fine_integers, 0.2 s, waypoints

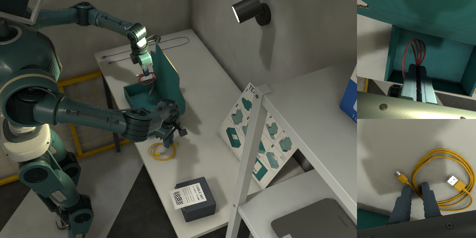R 488 -194 832, 0 0 -100, -82 -57 0, 19. L 499 75 996, 13 0 -99, 2 -100 0, 4. Base. Camera 124 -1141 2072, 27 62 -73, 92 -40 0
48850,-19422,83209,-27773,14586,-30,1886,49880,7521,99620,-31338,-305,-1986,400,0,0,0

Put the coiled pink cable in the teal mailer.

48811,-19403,83123,-27769,14537,-53,0,49757,7799,96489,-31341,-314,-1998,128,-12,-3,0
